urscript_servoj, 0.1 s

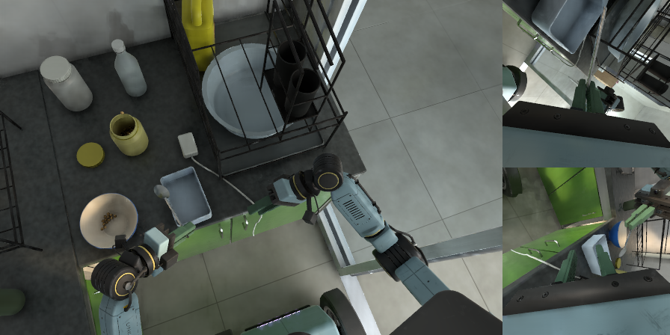R joints 38 6 -27 91 69 -89 47, 464 35 891, -4 80 -60, 6 60 80, 36. L joints 21 35 -3 109 -96 81 63, 467 213 920, 34 -78 -53, 43 -37 82, 5. Torso joints 221. Camera 287 173 1824, 29 -16 -94, -33 -94 6
servoj([0.6638, 0.1128, -0.4686, 1.5940, 1.2028, -1.5552, 0.8236]) # right
rq_move(172) # right
servoj([0.3600, 0.6195, -0.0472, 1.8969, -1.6743, 1.4177, 1.1036]) # left
rq_move(243) # left
set_torso([0.221])

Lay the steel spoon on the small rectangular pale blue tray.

servoj([0.4967, 0.6214, -0.1842, 1.8221, -1.6590, 1.5352, 1.0426]) # left
rq_move(255) # left
